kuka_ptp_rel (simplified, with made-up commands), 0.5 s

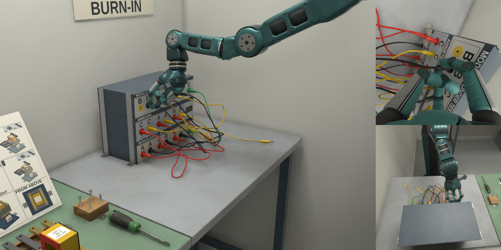R joints -5 54 41 16 -103 7, 693 110 1057, 51 22 -83, 86 -13 49, 20, tips 0 30 106, 10 6 150, -12 7 149. Torso joints 836. Base. Camera -133 1079 1441, 55 -77 -34, -82 -58 -1

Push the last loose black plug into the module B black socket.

PTP_REL {A1 0.09, A2 1.28, A3 -2.75, A4 -0.04, A5 1.55, A6 -0.57}
GRIP(17.9)
